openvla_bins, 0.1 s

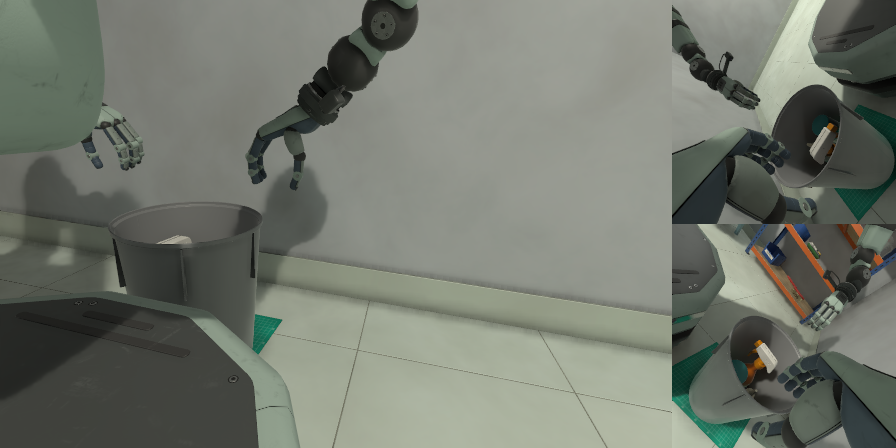R -93 -68 526, -12 94 32, -96 -19 19, 49, tips 13 9 104, 17 70 105, 3 70 105, -11 70 102. L -389 -106 587, 6 90 44, -97 -6 25, 48, tips 13 -9 104, 18 -69 105, 4 -70 105, -11 -70 102. Camera 457, 6 -95 -31

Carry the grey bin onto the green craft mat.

done
